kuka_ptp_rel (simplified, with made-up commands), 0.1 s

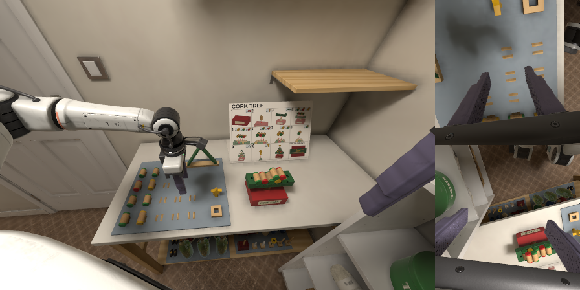R joints 136 51 -95 118 -50 102 -109, 310 -200 384, 0 0 -100, 0 100 0, 128. L joints 100 58 -109 118 -91 77 -6, 397 253 117, 1 -1 -100, -91 -42 0, 57. Torso joints 372. Base. Head 20 41. Camera 149 29 570, 71 26 -66, 35 -94 0

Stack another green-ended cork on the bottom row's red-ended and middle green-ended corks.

L: PTP_REL {A1 -0.41, A2 4.37, A3 -0.55, A4 1.23, A5 -1.30, A6 -0.10, A7 -2.87}
